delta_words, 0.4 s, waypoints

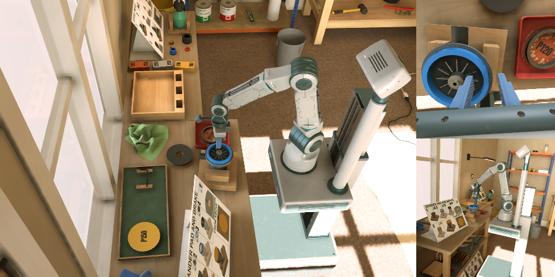R 77 1367 1130, 0 100 0, -8 0 100, 37. Base. Camera 1530, 2 77 64, 100 -2 0

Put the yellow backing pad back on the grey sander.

R right 3 up 37 near 26 tipaway 0 open 2 B500500500
